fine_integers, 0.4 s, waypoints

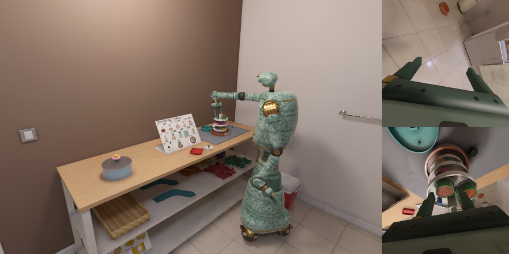R 545 -341 1076, -23 26 -94, -75 -66 1, 53. L -77 326 589, -75 26 -60, -18 80 57, 110. Base. Camera 128 1799 1621, 31 -90 -30, -95 -32 0
54496,-34085,107632,-26992,12208,4853,5284,-7681,32551,58858,5236,-22270,-6124,11000,0,0,0

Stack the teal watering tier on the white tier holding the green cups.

52752,-39201,113127,-24240,16388,4273,4673,-7698,32548,58856,5237,-22275,-6121,11000,-3,-1,-1
